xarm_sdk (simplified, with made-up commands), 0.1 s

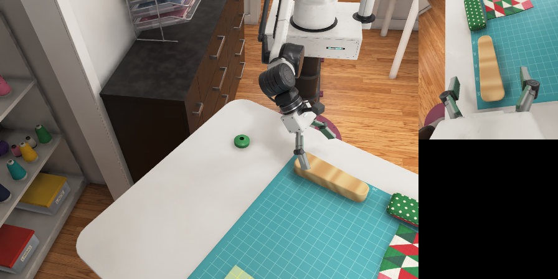R 753 60 99, 28 57 -78, 90 -44 0, 126. Camera 1495 -12 900, -66 -23 -71, -24 97 -8
arm.set_servo_cartesian([752.9, 60.4, 99.3, 179.7, -39.1, 64.1])
arm.set_gripper_position(848)

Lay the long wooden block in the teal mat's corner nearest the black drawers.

arm.set_servo_cartesian([745.0, 46.0, 142.3, 179.6, -39.3, 64.2])
